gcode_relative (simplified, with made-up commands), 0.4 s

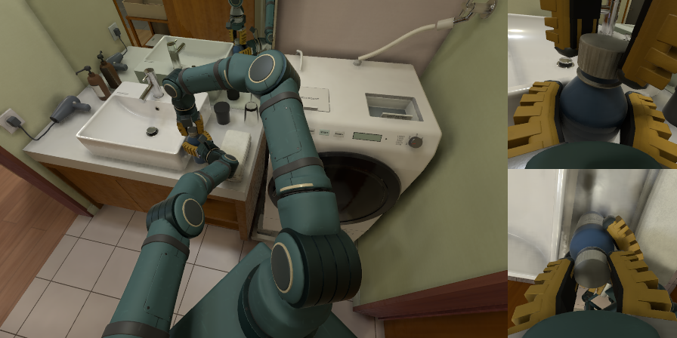R 655 -307 784, 0 -1 -100, -56 -83 1, 31. L 660 -307 725, 99 0 -10, 0 -100 1, 57. Camera 62 -50 1402, 41 -40 -82, -69 -72 0

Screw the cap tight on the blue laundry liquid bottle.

T1 G91 G1 X-0.7 Y-0.5 Z-0.2 A0.0 B-0.1 C-40.8 S22.0
T2 G91 G1 X0.0 Y0.0 Z0.0 A0.0 B0.0 C0.0 S39.3
